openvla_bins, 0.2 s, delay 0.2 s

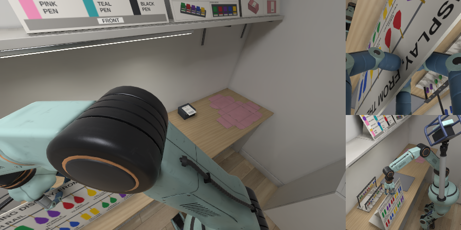R -391 268 404, 1 72 69, -52 -59 62, 0, tips 0 -12 132, 6 3 132, -5 3 133. Base. Camera 739, 0 -72 -70

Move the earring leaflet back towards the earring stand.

121 123 140 128 128 128 0 128 128 128 128 128 128 128 128 128 128 128 128
